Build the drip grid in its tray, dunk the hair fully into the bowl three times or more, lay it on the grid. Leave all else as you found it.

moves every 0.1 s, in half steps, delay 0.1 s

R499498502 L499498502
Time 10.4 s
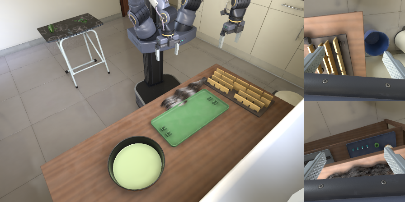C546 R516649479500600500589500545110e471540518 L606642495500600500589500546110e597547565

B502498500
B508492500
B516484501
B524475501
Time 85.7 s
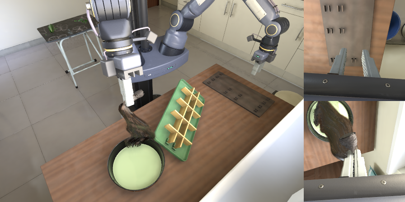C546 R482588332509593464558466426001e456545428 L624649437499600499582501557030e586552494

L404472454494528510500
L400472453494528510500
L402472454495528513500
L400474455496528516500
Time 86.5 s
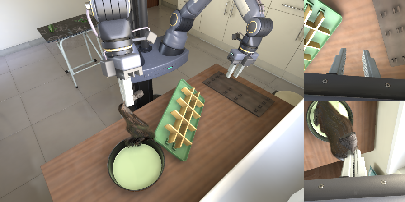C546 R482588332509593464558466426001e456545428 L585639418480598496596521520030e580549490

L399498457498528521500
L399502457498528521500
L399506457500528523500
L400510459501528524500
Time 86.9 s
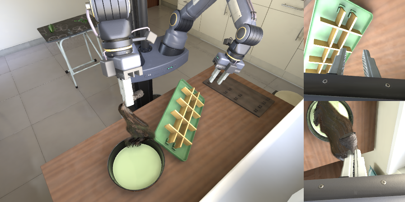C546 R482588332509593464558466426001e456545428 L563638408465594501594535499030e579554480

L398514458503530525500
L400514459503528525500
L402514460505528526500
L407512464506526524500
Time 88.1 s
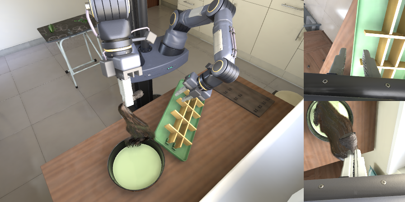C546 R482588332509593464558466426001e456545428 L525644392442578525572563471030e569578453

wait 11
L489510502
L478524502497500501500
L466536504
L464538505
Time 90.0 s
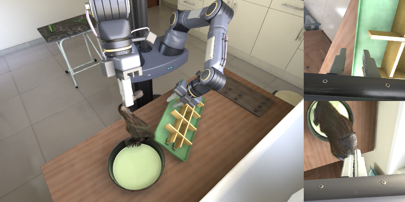C546 R482588331509593464558466426001e456545428 L516654393442578524572563471030e567580450

L491514507
hold
L501498503
L499498502500500500470
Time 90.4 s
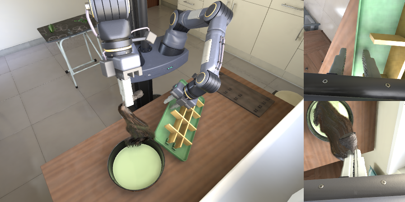C546 R482588331509593464558466426001e456545428 L513658394442578524572563471030e566581450

hold
hold
hold
hold
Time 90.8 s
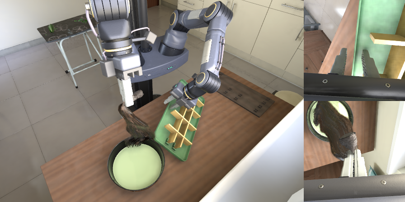C546 R482588331509593464558466426001e456545428 L513658394442578524572563471020e566581450

hold
hold
L500498504
hold
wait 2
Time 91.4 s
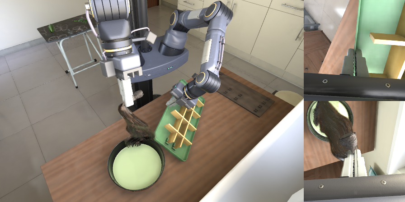C546 R482588331509593464558466426001e456545428 L513658394442578524572563470002e566581450

hold
hold
L501498503499498502500
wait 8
L505498510
L508496518501500503500
L513498528
L515500534
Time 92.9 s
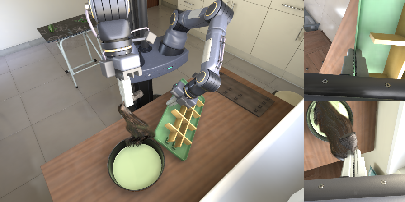C546 R482588331509593464558466426001e456545428 L514657395442577524571563470002e567580450

L512502535500498500500
L509502531499498497500
L507502522
hold
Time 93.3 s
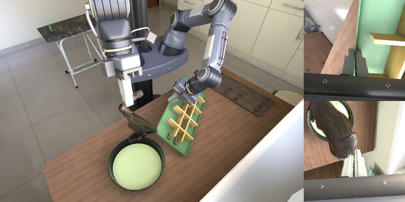C546 R482588332509593464558466426001e456545428 L516658401442578524572563469002e571576454

hold
hold
R501496509 L502500507
R501498515499500502500 L501502509501502498500
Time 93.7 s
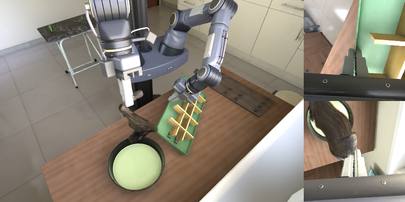C546 R482588332509593464558466426001e456545428 L516658402442578524572562470002e571576455

R501502526502500501500 L502506511500504496500
R502504535504500501500 L506510513497508492500
R502508546506502502500 L509514516495512490500
R503512553506502502500 L508516518494514489500
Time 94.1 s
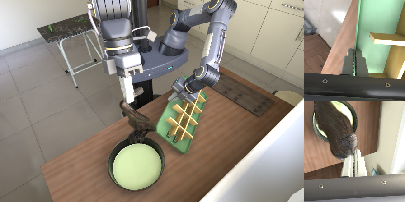C546 R482590337508594466558468425001e455543431 L516659403446581524573559466002e570575455

R502516561507502503500 L509520521494518487500
R504518566507500503500 L511522521493520484500
R507520571509500504500 L510522523491522484500
R509522576510502502500 L512524524491522486500
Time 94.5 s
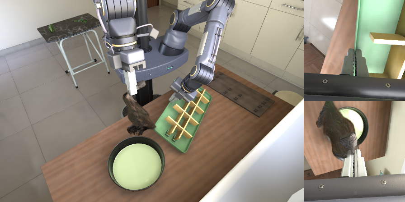C546 R483594349507595471558473423001e451539439 L518663406457587525575550456002e568573455

R510524579512502502500 L517526524489524485500
R513526578511500504500 L519528522489524485500
R515528577511500504500 L519528522487524484500
R517528573512502502500 L521530523487522484500
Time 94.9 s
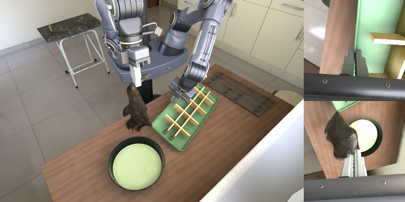C546 R485600365504598479558480421001e446536446 L521669411472593523572536441002e565570456

R515528566512502502500 L520528521486522486500e497494503
R515528561512500502500 L523530519486522486500
R514526553512500502500 L522528515485520488500
R511526545510500502500 L520528514487516489500
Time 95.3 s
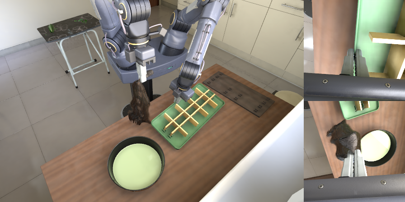C546 R489607378503599487558488419001e443535449 L526676415485598516567521428002e563567457

R509524533510500502500 L517526511487514489500
R505520526509500504500 L515524512487512490500
R502518518507500503500 L512522509488510491500
R501516513508500501500 L507520505490508492500
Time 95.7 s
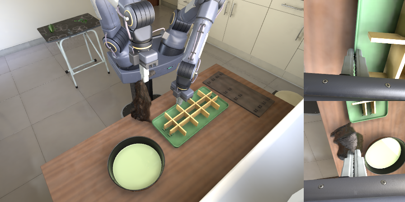C546 R490613384501600494558495418001e444535449 L530682417495600507562509422002e560565458

R502514507506500500500 L503516503491506495500
R500510504506500502500 L500512504493504495500
R500506504 L499508502
R499504502502500501500 L499506502496504499500
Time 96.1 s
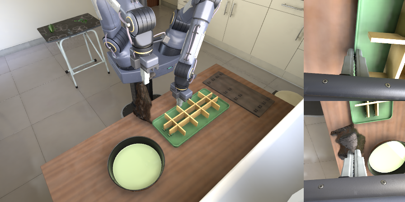C546 R490616385500600499558499418001e446536448 L530685417500600501561501421002e555564457

hold
hold
hold
hold
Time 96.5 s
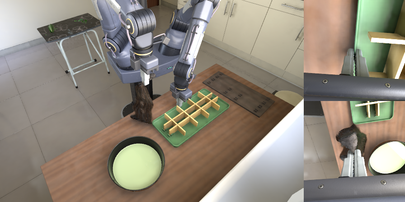C546 R490617385500600500558500418001e447536447 L530685417500600500561500421002e554563457

hold
hold
hold
hold
